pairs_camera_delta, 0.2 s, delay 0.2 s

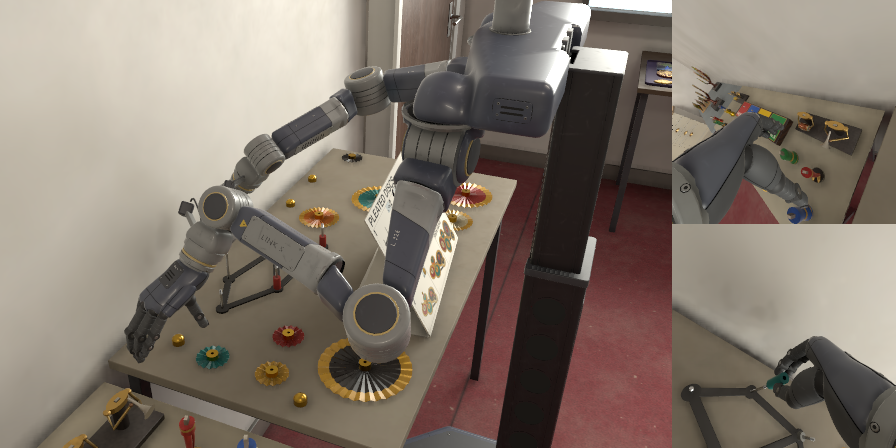R -259 15 1554, 0 86 51, -90 -22 37, 9, tips 15 34 124, 24 58 126, 6 58 125, -10 43 56, -22 42 51. L -272 180 1108, 0 86 50, 83 -28 48, 96, tips 15 12 123, 21 -106 124, 4 -106 125, -13 -107 122, -28 -104 102. Base. Camera 1735, 0 -86 -50

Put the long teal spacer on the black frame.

R: position x=+1 y=+9 z=+2 rotation rx=-0.4 ry=-0.1 rz=+0.2 grip=-9 thumb thumb_x=-1 thumb_y=+10 thumb_z=-3 index index_x=-2 index_y=-6 index_z=-2 middle middle_x=+0 middle_y=-6 middle_z=-3 ring ring_x=+0 ring_y=+0 ring_z=+0 little little_x=+1 little_y=-1 little_z=+1 | L: position x=+0 y=+0 z=+0 | base forward=+0 left=+0 turn_left=+0.0
